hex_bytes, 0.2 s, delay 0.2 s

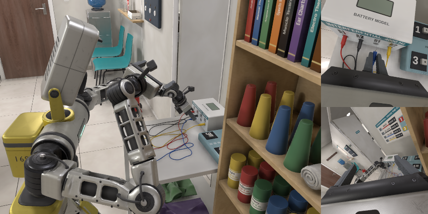R -9 334 905, 46 7 88, 79 42 -45, 110. L 174 731 1333, 55 82 18, 31 0 -95, 11. Base. Camera 1635, 0 45 89, 100 -1 0

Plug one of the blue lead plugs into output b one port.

8008008008008008000007FF7FE824800800800FF1800800800
